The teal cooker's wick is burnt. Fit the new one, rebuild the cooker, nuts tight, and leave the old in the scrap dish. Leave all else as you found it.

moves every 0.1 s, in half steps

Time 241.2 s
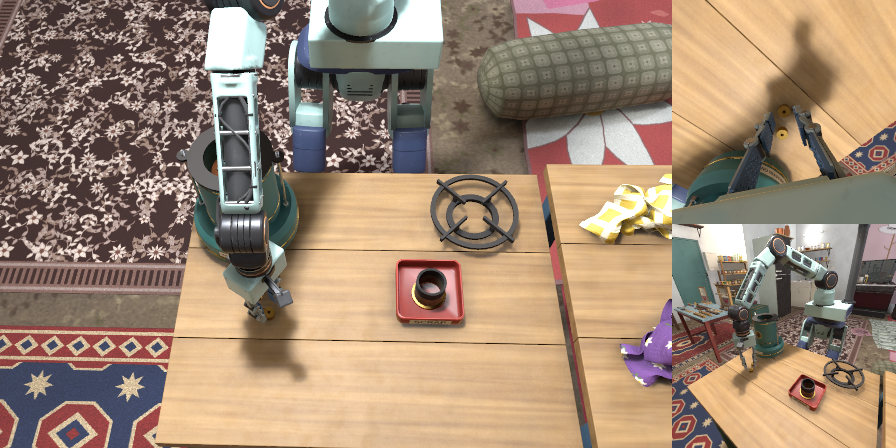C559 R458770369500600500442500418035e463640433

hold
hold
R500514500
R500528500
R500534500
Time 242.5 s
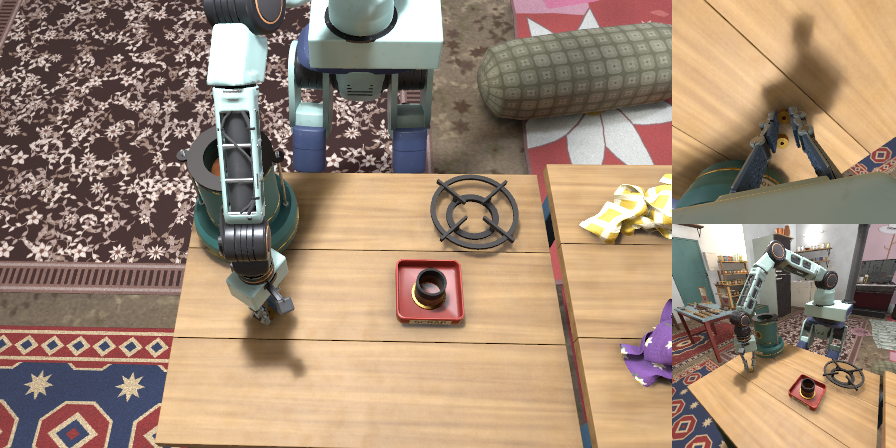C559 R458777369500600500442500418020e463645430

R500464500
R500440500500494500500
R500418500500484500500
R500404502500470500500
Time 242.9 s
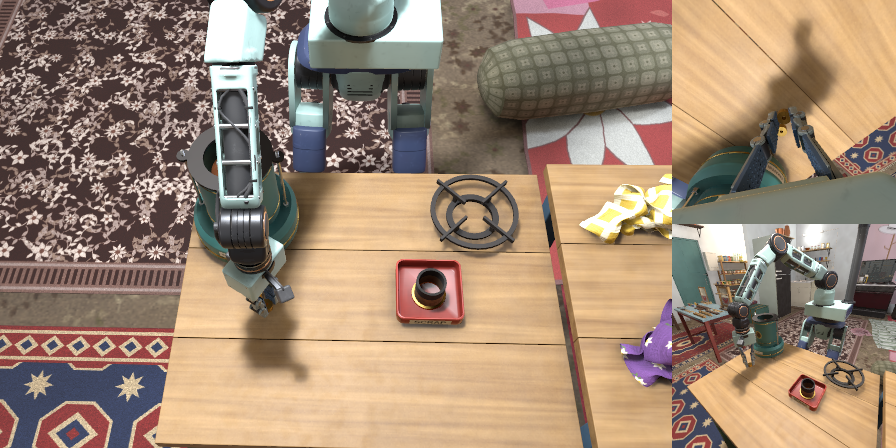C559 R459764369500600500447500415020e463636435

R497402503500460500500
R491398510500454500500
R487402519502452499500
R480406532502452499500
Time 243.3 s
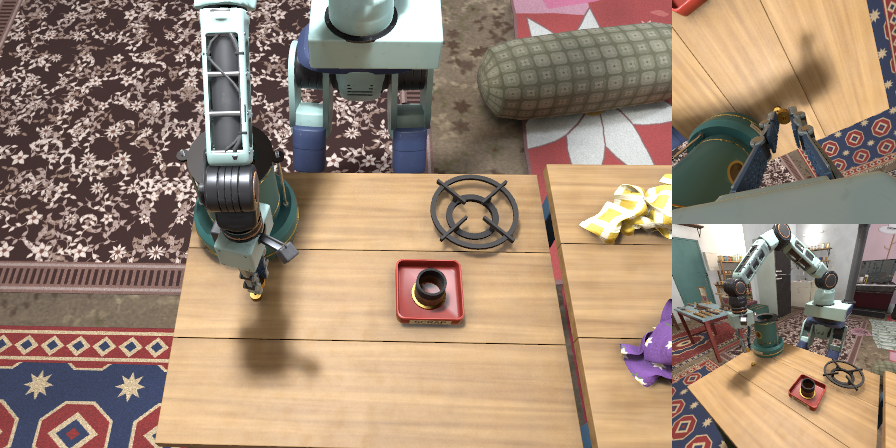C559 R457742371500600500478499402020e462624445

R475414543502454500500e480454563
R468418552500452500500e481454569
R463426559500452498500
R459432564502452499500
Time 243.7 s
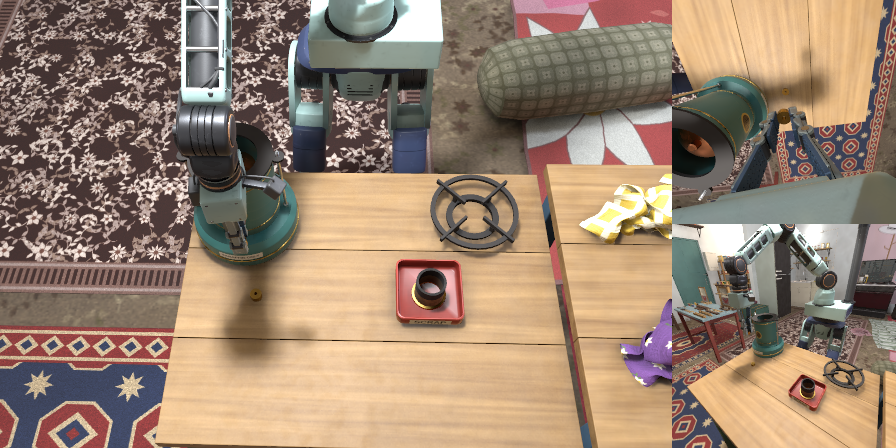C559 R450724382500600499514499401020e458613460

R458436570502452499500
R457446572502454499500
R452450577502452500500
R450456578502452500500
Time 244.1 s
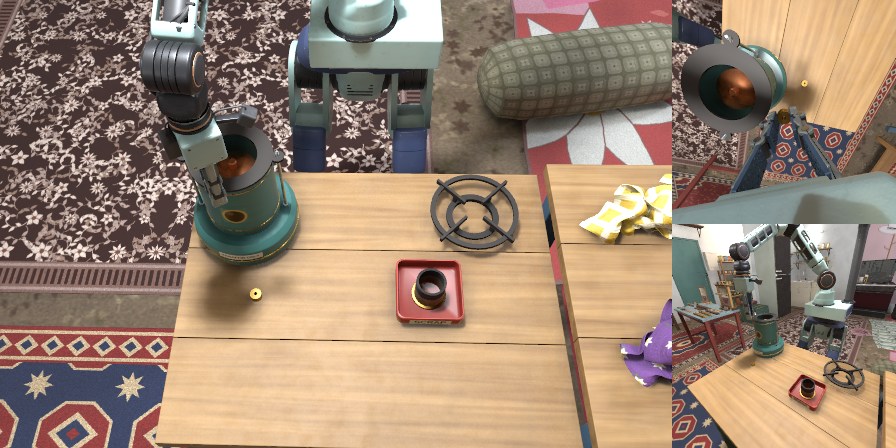C559 R442713396500600500545500411020e458605477

R451464581502452499500
R449474582502454499500
R449484582502456500500
R455498573500466500500e495494554
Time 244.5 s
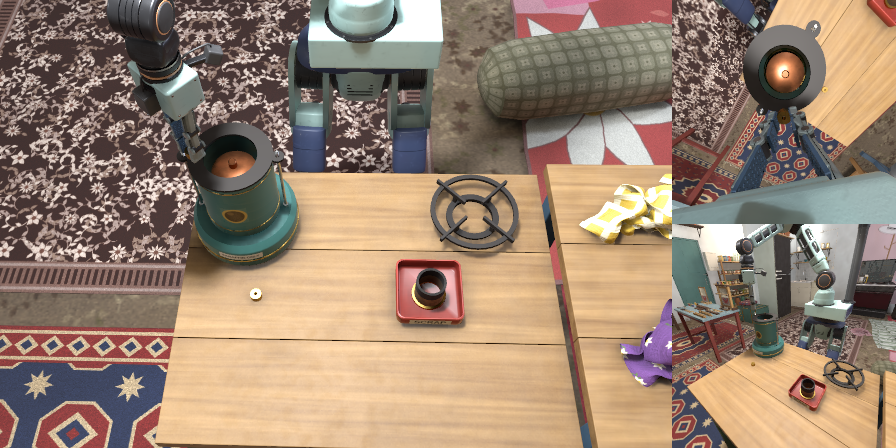C559 R430705416500600500576500435020e459600491

R462512561500478500500e482506547
R477522535502490500500e476514529
R490524514e479514511
R497516503
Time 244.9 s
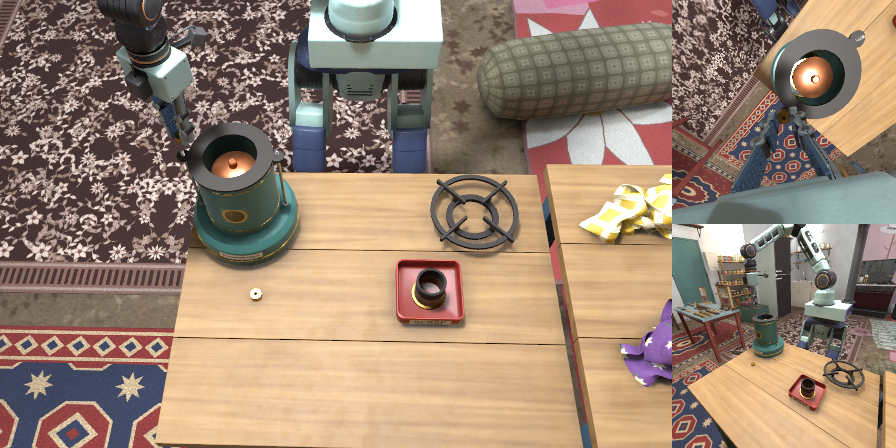C559 R424708425500600500582500443020e455602499

R500506502500500500500
hold
hold
hold
R499500498
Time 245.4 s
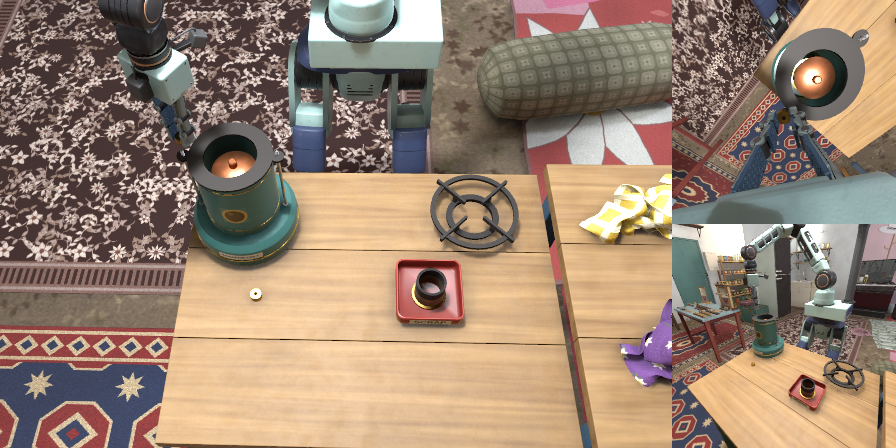C559 R424710425500600500582500443020e455603499

R498500493
R496502491
R496504491
R496506493
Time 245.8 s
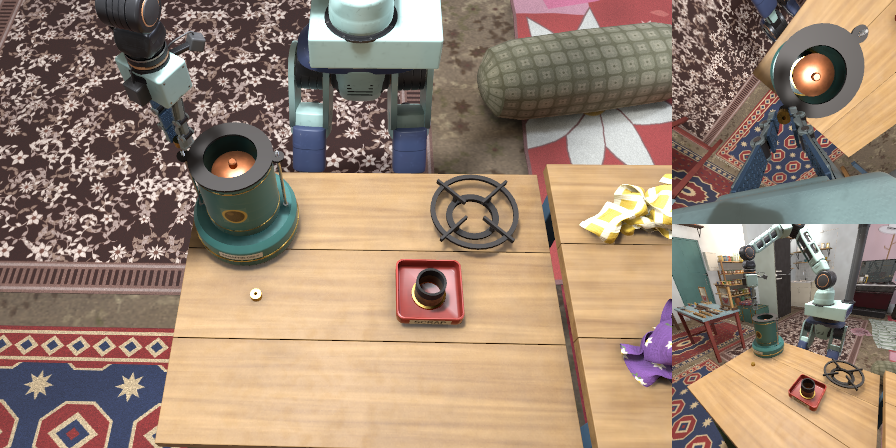C559 R423710424500600500582500443020e453604498

R497508495
R499510498
R499510498
R500510498
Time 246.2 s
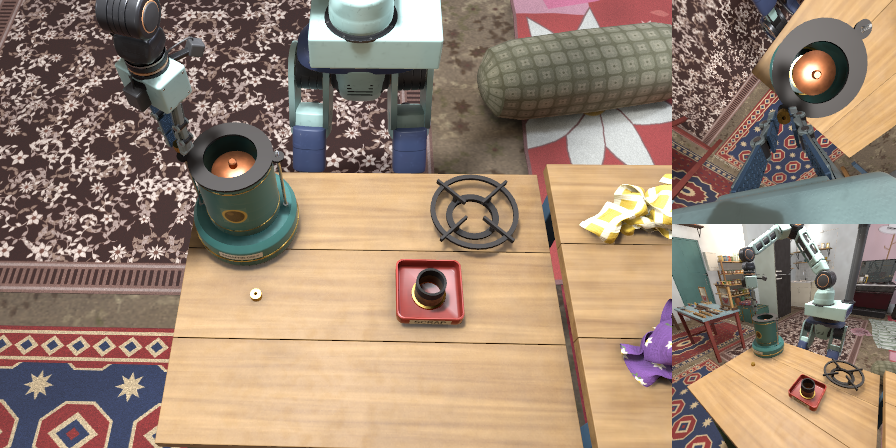C559 R423712423500600500582500443020e452605497

R500510500
R500510500
R500510500
R500510500
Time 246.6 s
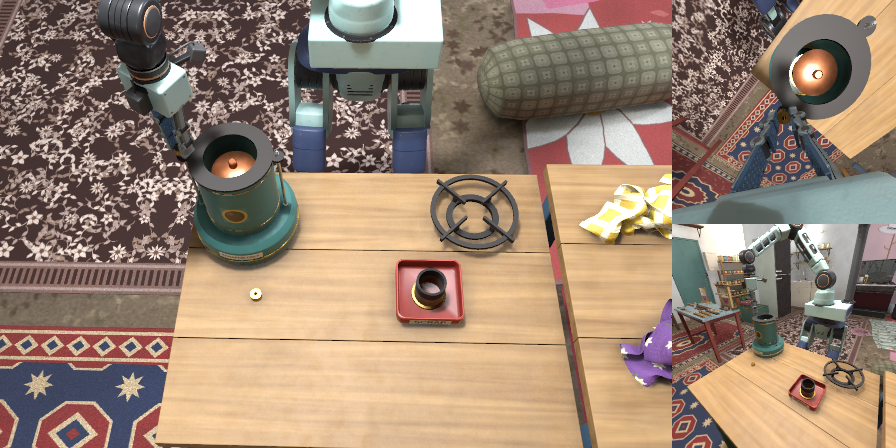C559 R423715423500600500582500443020e451605496

R500510500
R500510500
R500510500
R500500500
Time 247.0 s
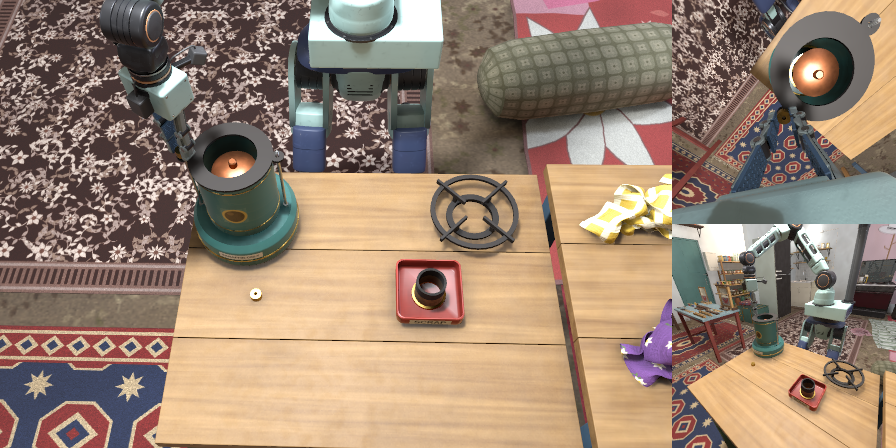C559 R423716423500600500582500443020e450606496

hold
hold
hold
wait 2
R500500500500524500500
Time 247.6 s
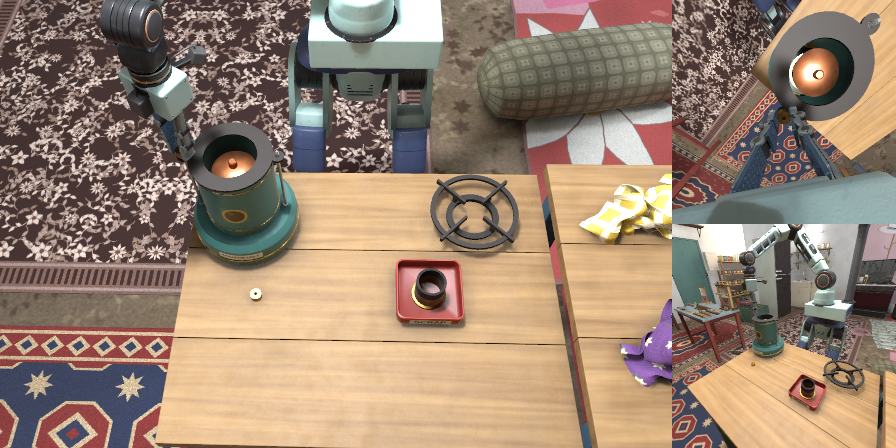C559 R423716423500600500582500443020e450606496

R500500500500552500500
R500500500500578500500
R500500500500598500500
R500500500500606502500
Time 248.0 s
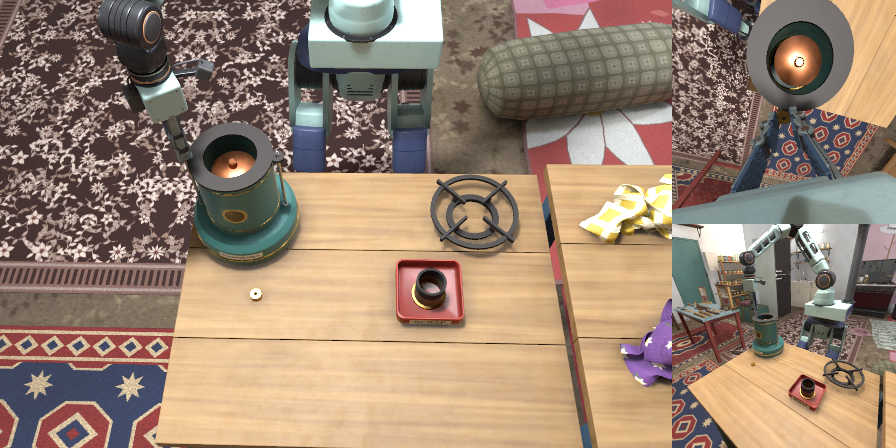C559 R423716423500600500549500413020e455603492

R500500500500606502500
R500500500500606502500
R500500500500608502500
R500500500500606502500
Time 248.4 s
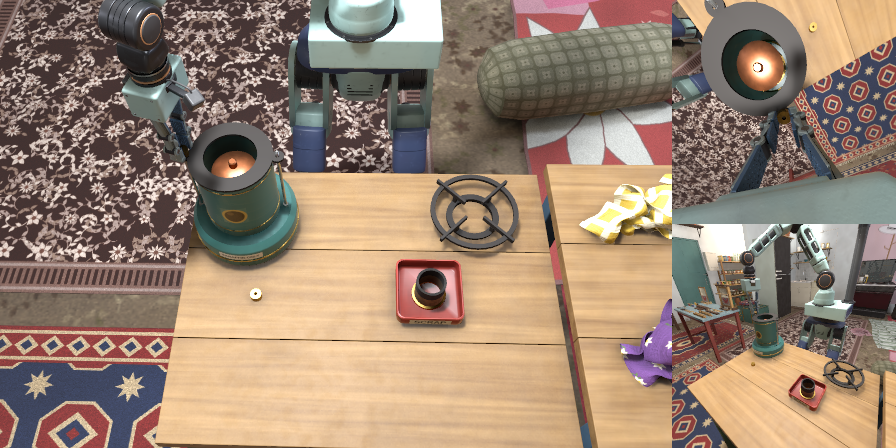C559 R423716423500600500470500405020e461600487

R500500500500608502500e516494485
R500500502500606502500
R500500502500606502500
R500500502500608502500
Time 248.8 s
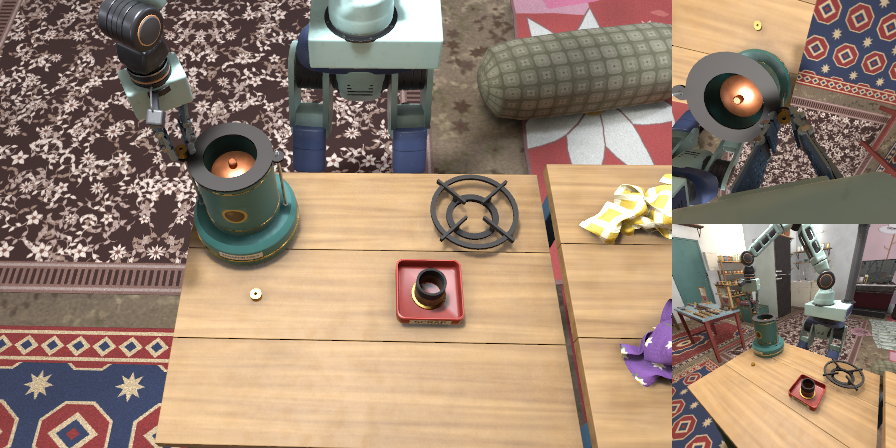C559 R423716423500600500410500457020e465599484

R500500502500608502500
R500500502500608502500
R500500502500606502500
R501500502500608502500
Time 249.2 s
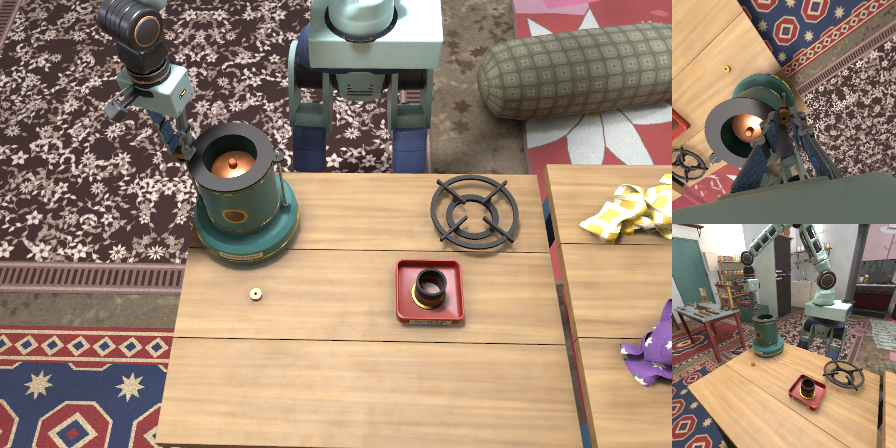C559 R422716423500600500411500546020e469598480

R501500502500606502500
R501500502500606500500
R501500502500602500500
R501500502502576500500
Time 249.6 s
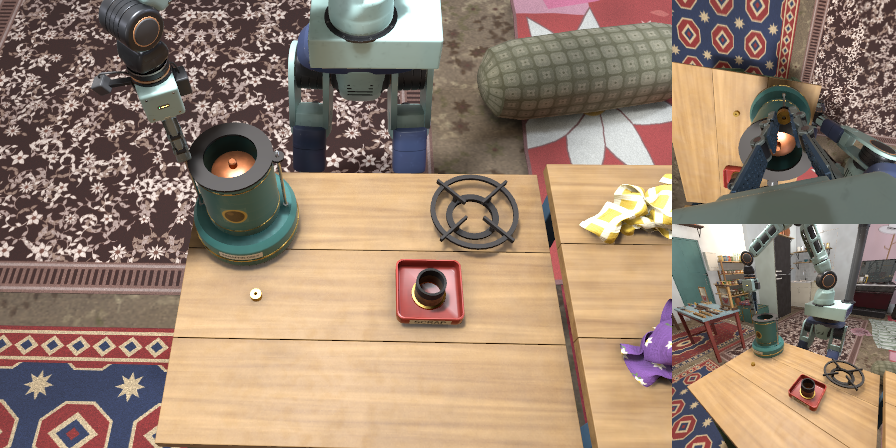C559 R422716423500600499471500596020e473597476

R501500502502550500500
R503500503500538500500e500500500
R503500503500536500500
R503500503500534500500
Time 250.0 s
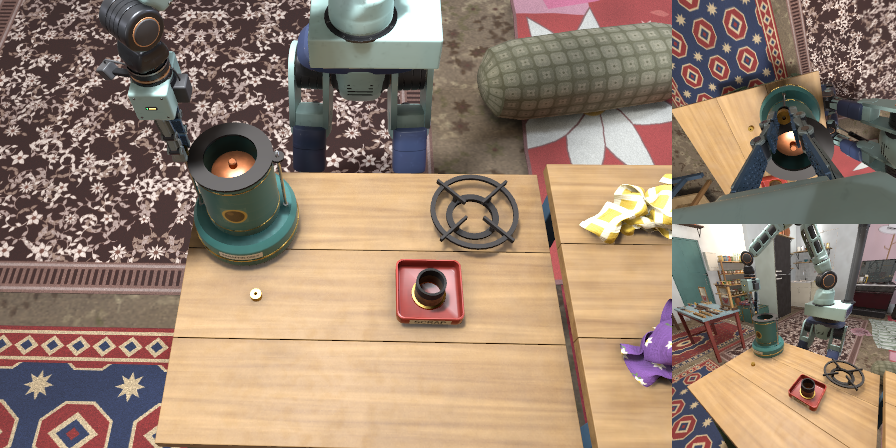C559 R422716423500600500505500600020e474597476

R503500503500540500500
R504500501500564500500
R504500501500592500500
R504500501500604500500
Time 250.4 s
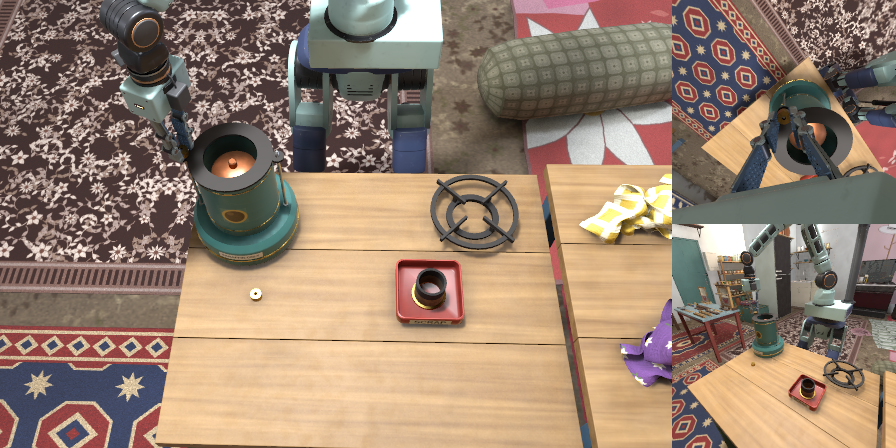C559 R422716423500600500552500585020e476597474

R504500501500606500500
R504500501500606500500
R504500499500606500500
R504500499500606500500e509502490
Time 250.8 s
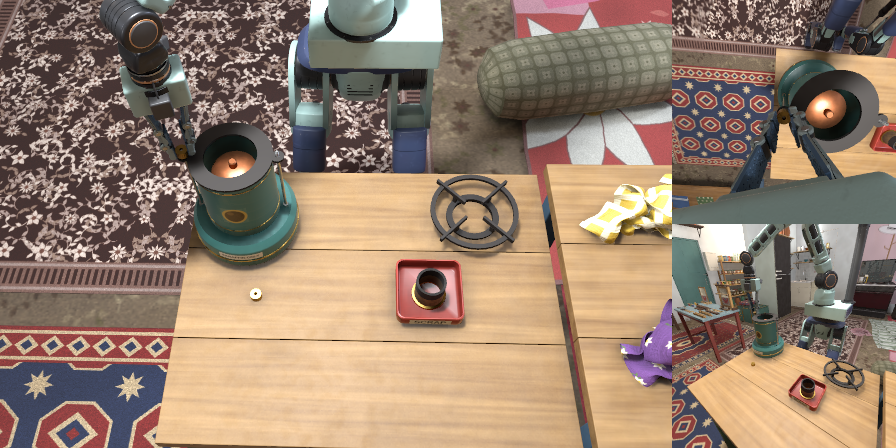C559 R422716423500600500595500530020e479597470

R504500499500606500500
R504500499500608500500
R504500499500604500500
R505500497500580500500
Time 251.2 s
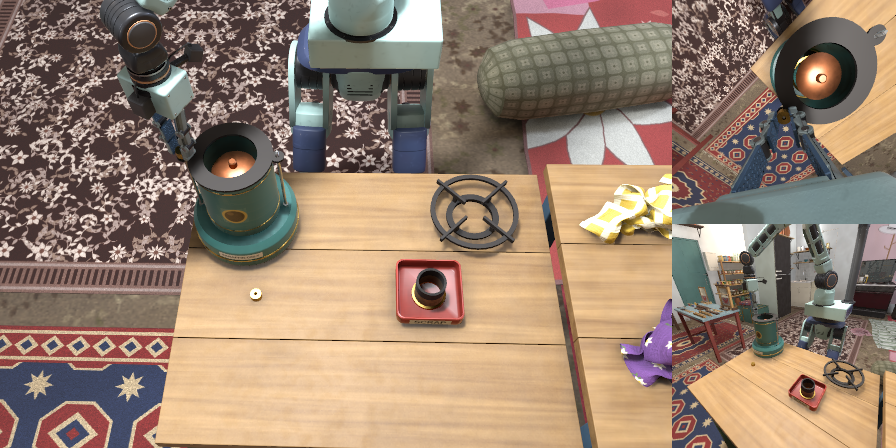C559 R422716423500600500587500451020e481598467

R505502497500554500500e517504482
R505502497500536500500e526508469
R505500497500518500500
hold
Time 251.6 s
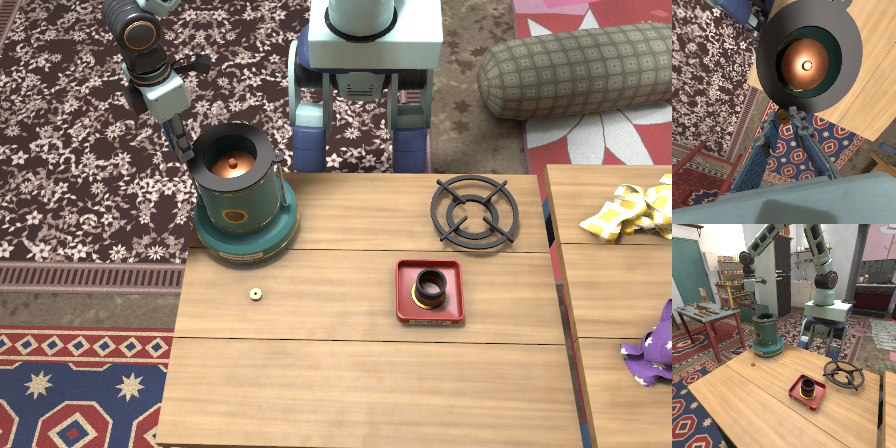C559 R422716423500600500561500421020e485599463

hold
R500500500
hold
R500500500500500502500
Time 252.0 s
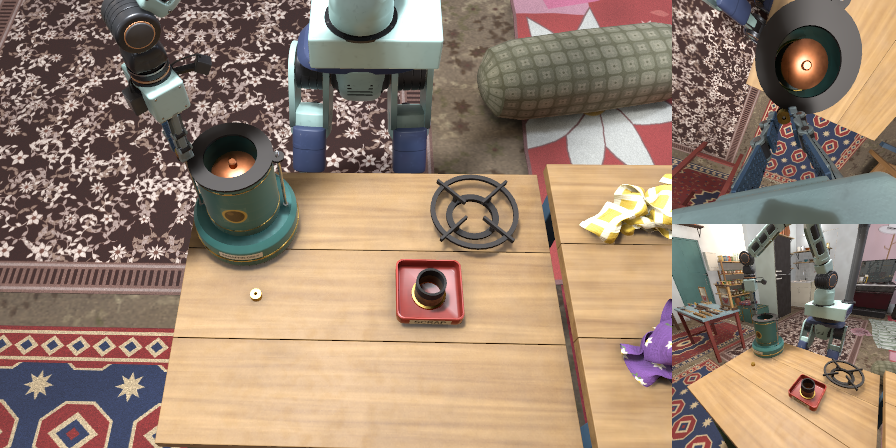C559 R422716423500600500561500421020e485599463

hold
R500500500500500500513
hold
hold
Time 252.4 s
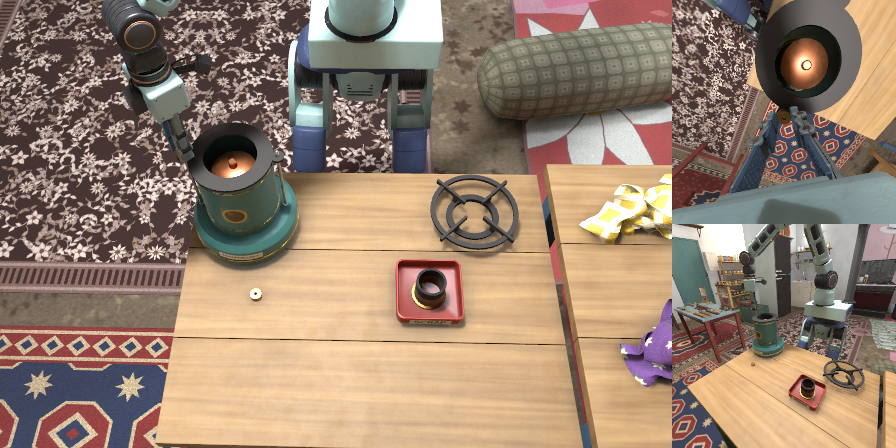C559 R422716423500600500561500421024e485599463

hold
R502500500500494500500
R502500499500472498500
R502500499500446498500
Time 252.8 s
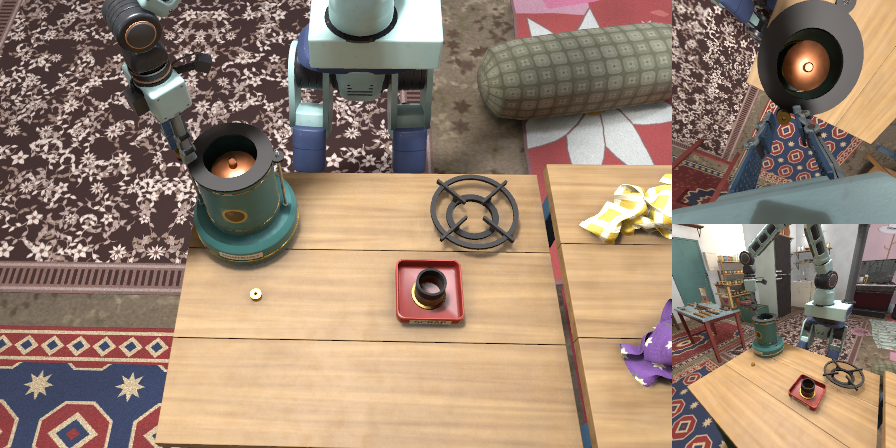C559 R423716423500600500568500427034e485599463

R502502499500418500500
R502500500500400500500
R500500502500394500500
R498500501500392500500
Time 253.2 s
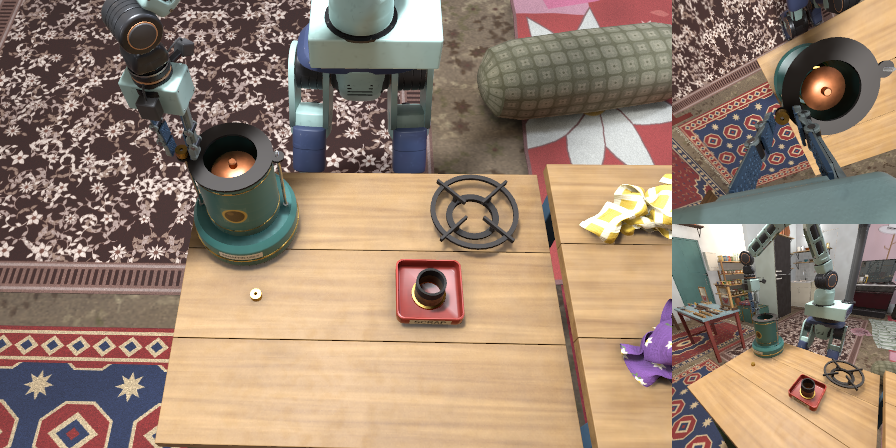C559 R423716423500600500598500479034e482598466

R500500500500392500500
R500500500498392500500
R500500502498390500500
R498500501500390500500
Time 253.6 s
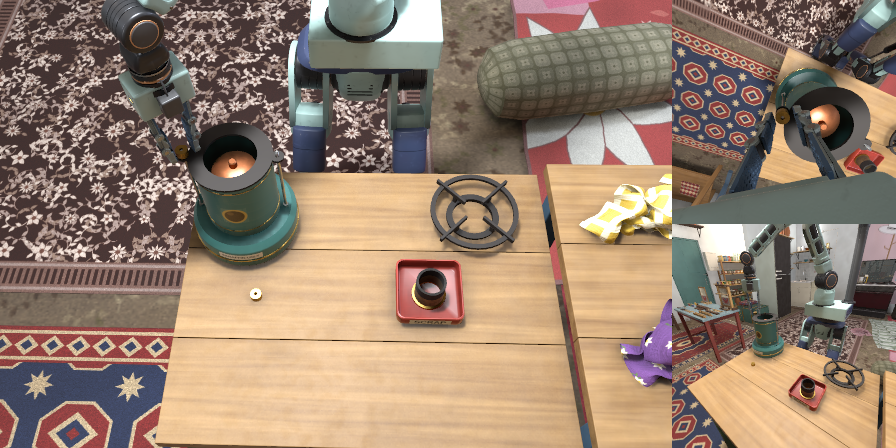C559 R423717423500600500575500566033e479597470

R498500500500390500500e481500518
R500500498500392498500
R500498500500392500500
R500500500500392500500
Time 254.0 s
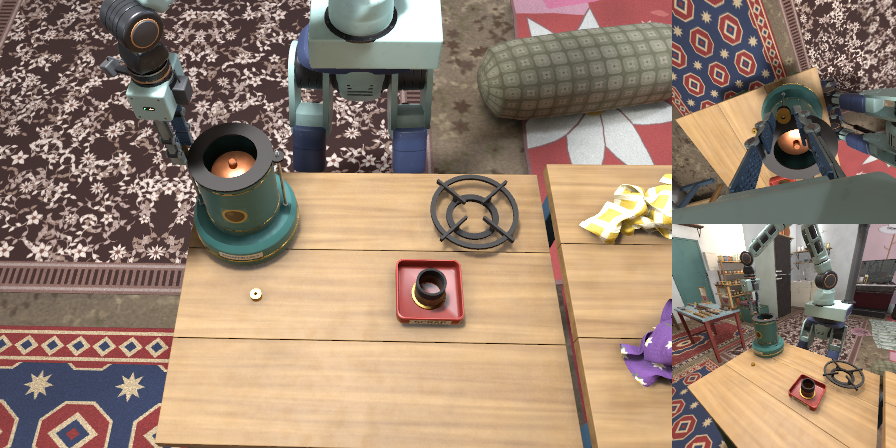C559 R423716423500600500512500599034e476597473

R500500500500392500500
R498500500500390498500
R500500500500390498500
R500502500500388500500
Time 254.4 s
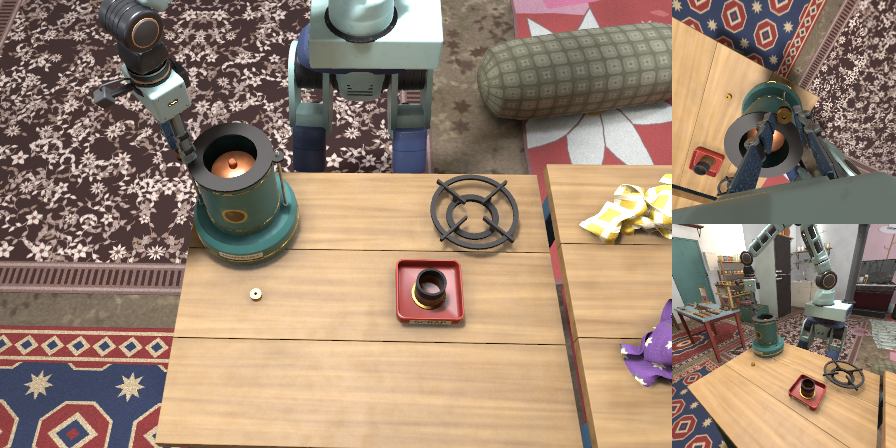C559 R423716423500600500427500568034e473597476

R500502500500390500500e481502518
R500500500500392500500
R498500501500392500500
R500500500500392500500
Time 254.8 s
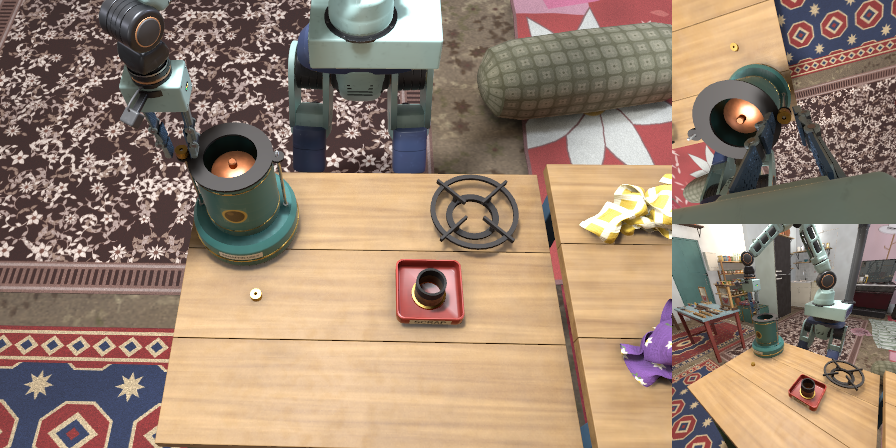C559 R423717423500600500400500492034e469598479

R500500500500390500500
R500500500500392498500
R500500500500392498500
R500500500500390500500e478506521
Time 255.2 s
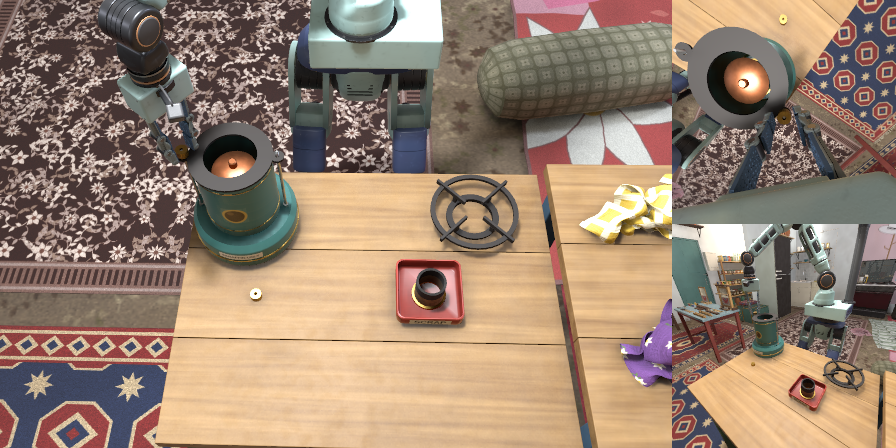C559 R423717423500600500440500420033e466599482

R500500500500392500500
R500500500500390500500
R500500500500392500500
R500500502500396500500
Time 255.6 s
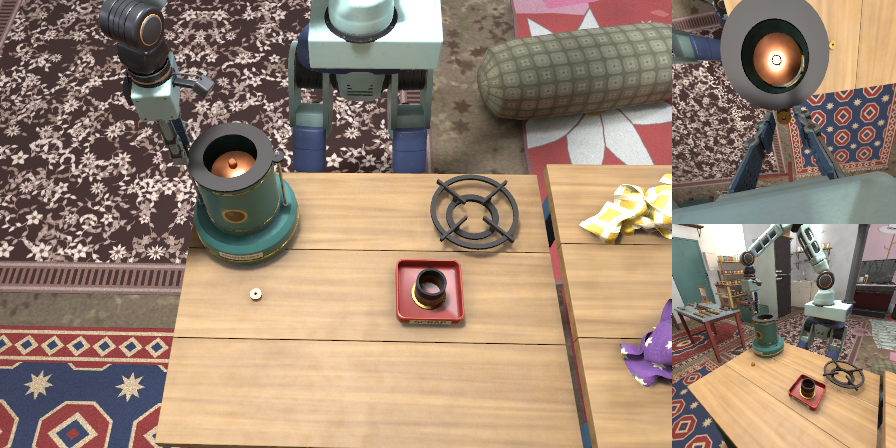C559 R423717423500600500508500400034e461600487

R500500500500416500500
R500500500500438498500
R500500500500468498500
hold
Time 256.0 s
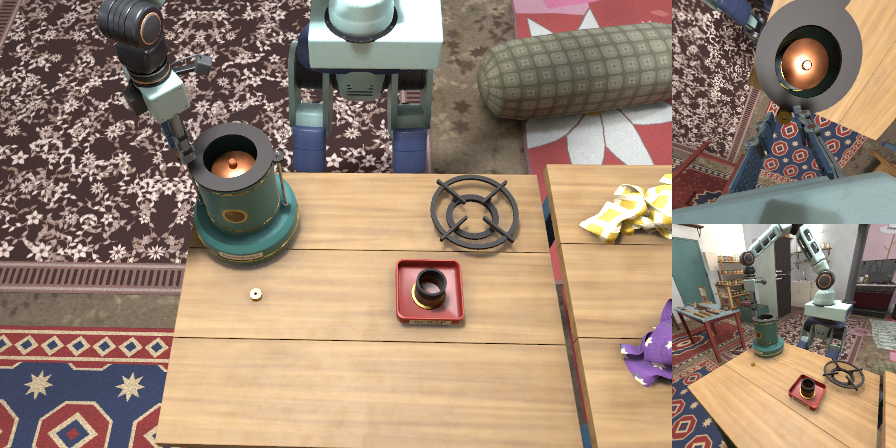C559 R423716423500600500561500421034e458601489

R500500500500500500500
R500500500500500500467
hold
hold
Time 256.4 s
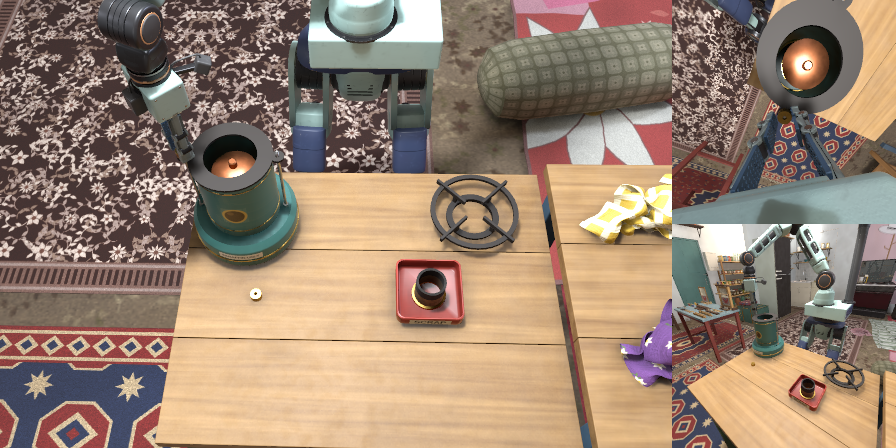C559 R423716423500600500562500421022e458601489

hold
hold
hold
R500500502500506500500
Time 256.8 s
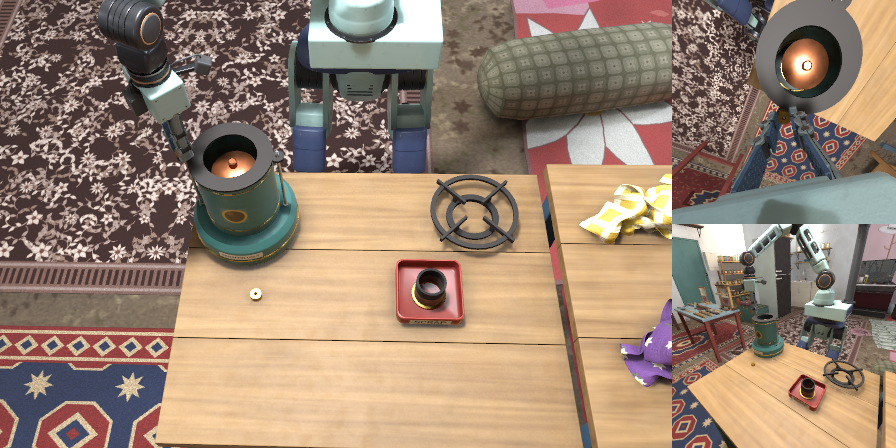C559 R423716423500600500562500421020e458601489

R500500502500528502500
R500500502500552502500
R500500502500580500500
R500500500500602500500
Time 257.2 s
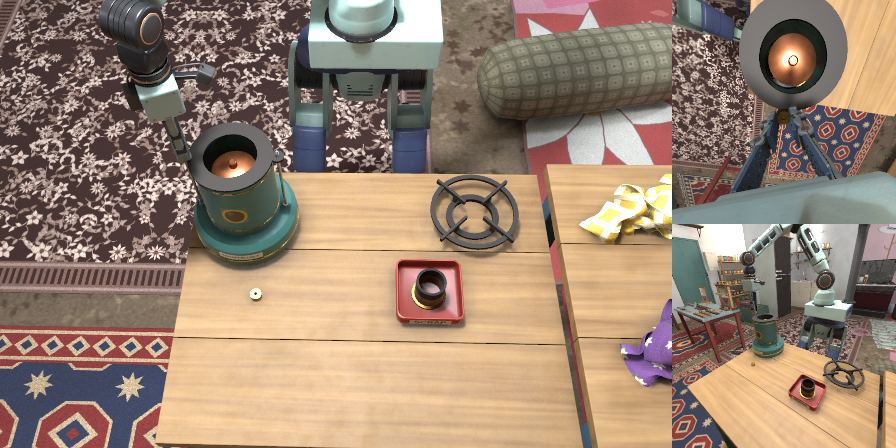C559 R423717423500600500529500404020e461600487

R500500500500610500500
R500500502500612500500e516494484
R500500502500612500500
R500500502500610500500
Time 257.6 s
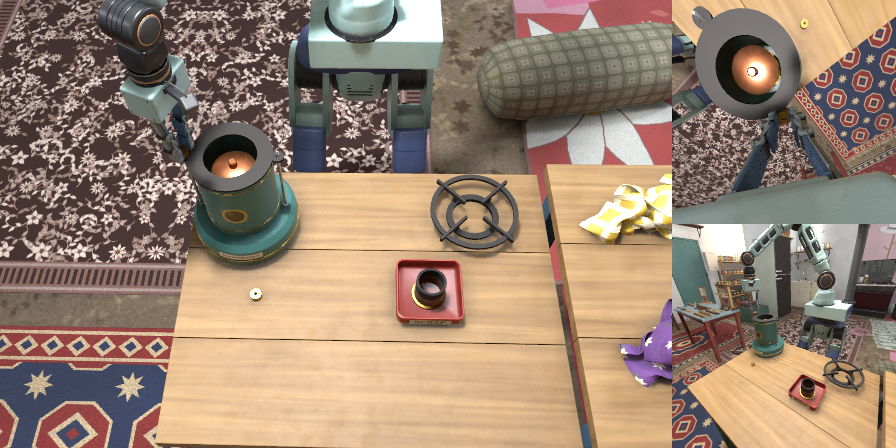C559 R423717423500600500448500415020e465599483

R500500500502610500500
R502500500502610500500
R501500502500608502500
R501500502500608500500
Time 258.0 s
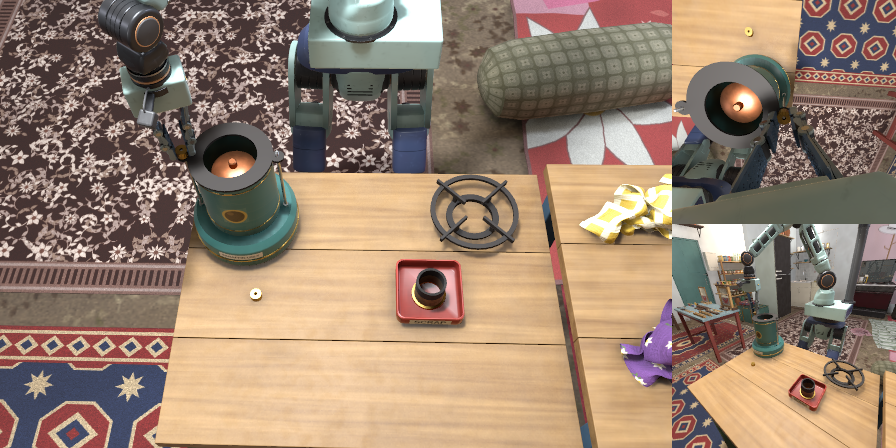C559 R423717423500600500402500481020e469598480

R502500500502610500500
R502500500502610500500
R502500500500608500500
R502500500500608500500e511498490
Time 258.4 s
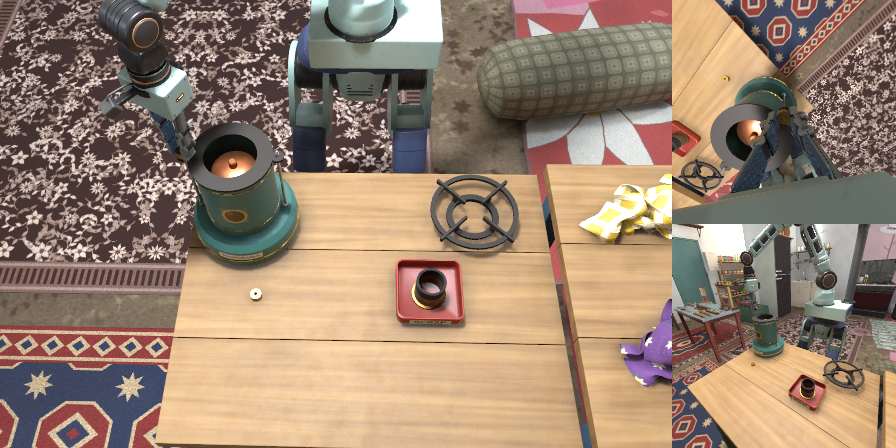C559 R422717423500600500420500560020e473597476

R502500500500610500500
R502500500500610500500
R502500500502608500500
R504500501502608500500
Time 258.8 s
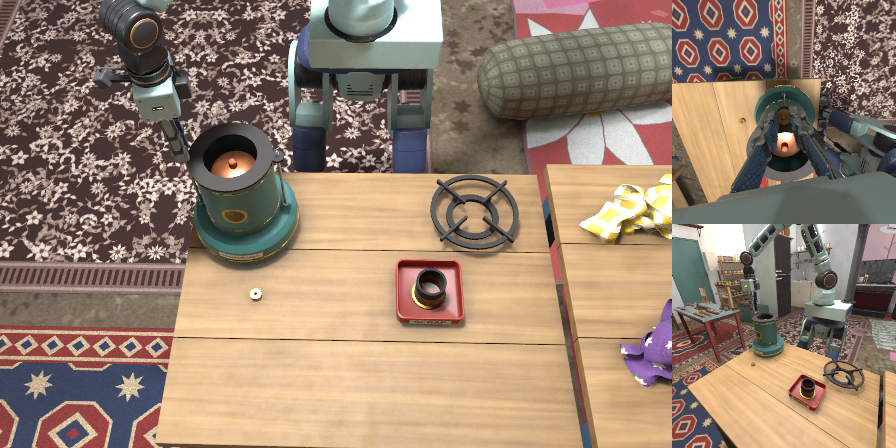C559 R422717423500600500490500600020e475597473

R504500501500610500500
R504500501500610500500
R504500499502610500500
R504500499502610500500
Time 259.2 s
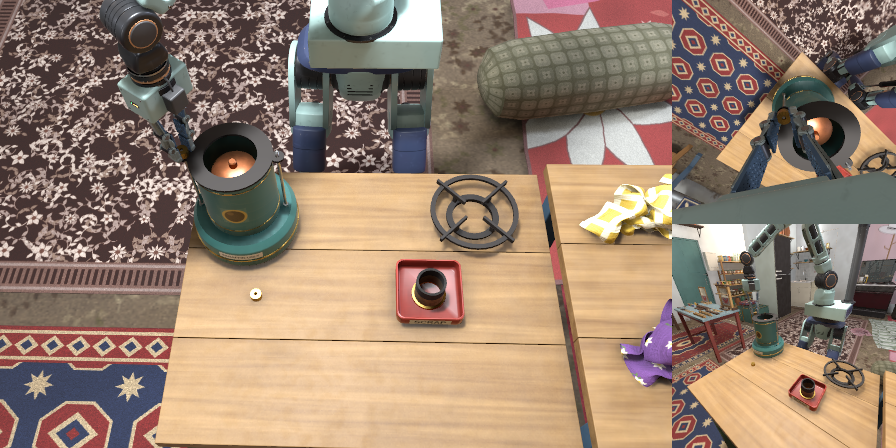C559 R422717423500600500567500574020e479597470

R504500499500610500500e511502488
R504500499500610500500
R504500499500608500500
R504500499500608500500
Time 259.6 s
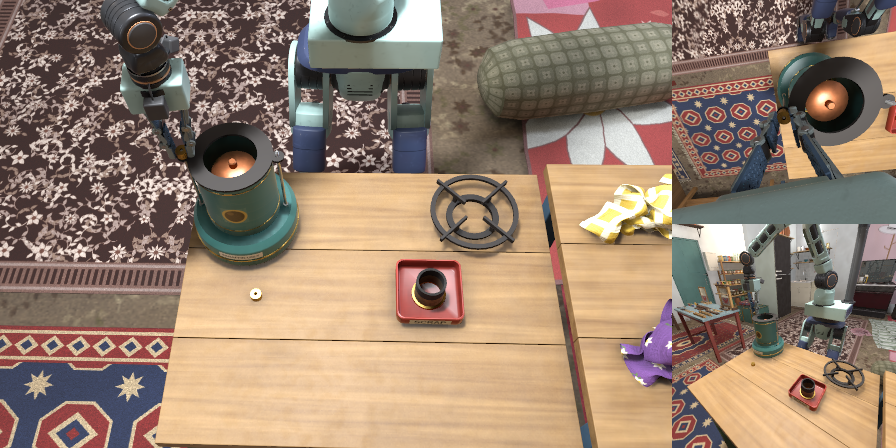C559 R422717423500600500600500510020e482598467

R504500499500610500500
R504500499500606500500
R504500499500584500500
R504502499500560500500
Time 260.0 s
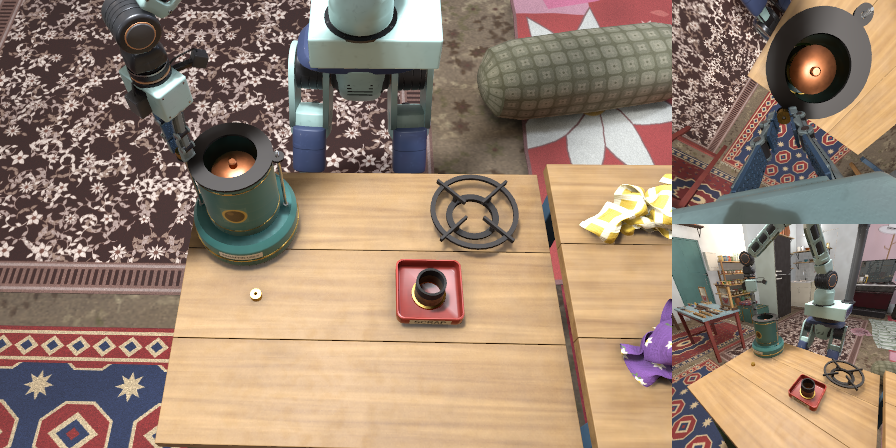C559 R422717423500600500576500435020e485599463

R504500499500530500500
R504500499500510500500
hold
hold
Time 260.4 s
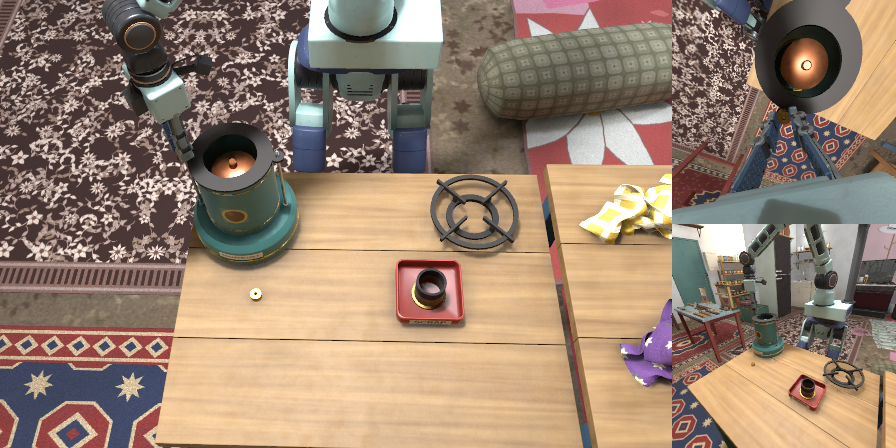C559 R422717423500600500561500421020e486599462

R500500500500500500500
hold
hold
hold
R502500500500498500513
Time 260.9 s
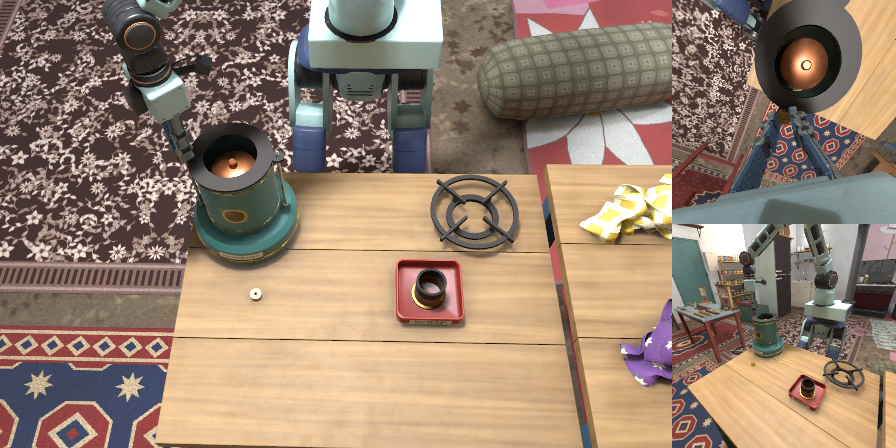C559 R422717423500600500561500420020e486599462

hold
R500500500500500500500
hold
R500500500500496500500
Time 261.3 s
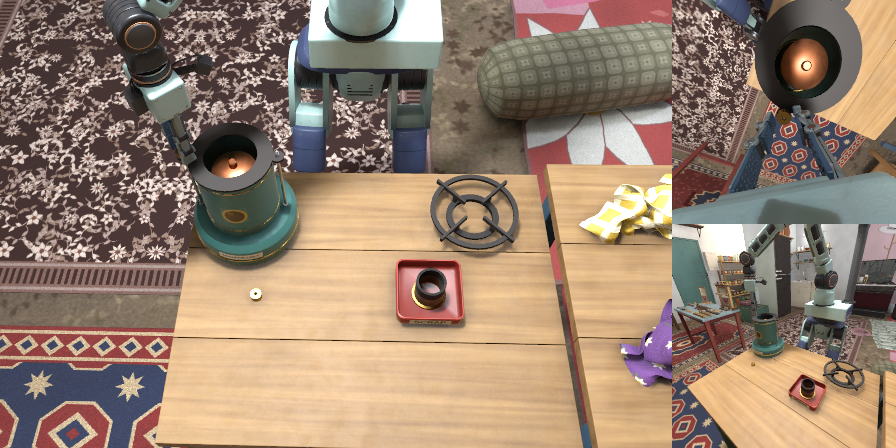C559 R422717423500600500561500421034e486599462

R500500498500476500500
R500500498500452500500
R500500500500424500500
R500500500500402500500
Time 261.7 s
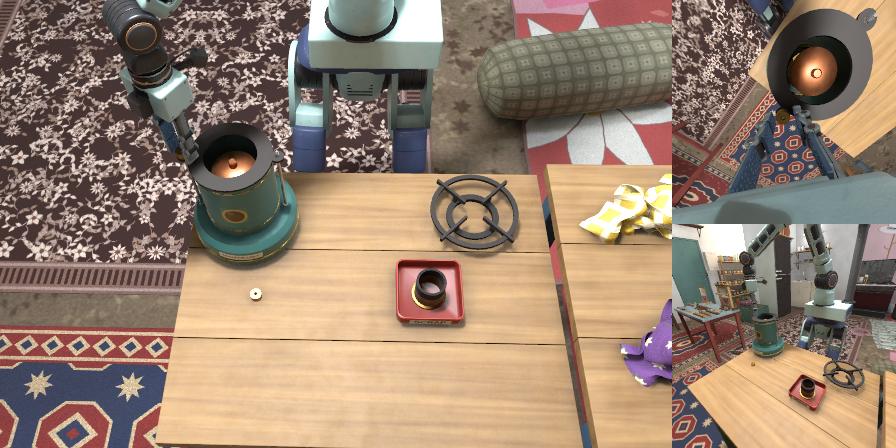C559 R422717423500600500585500447033e484599464

R500500500500394500500
R500500500500392500500
R500500502500390498500
R500500500500390498500
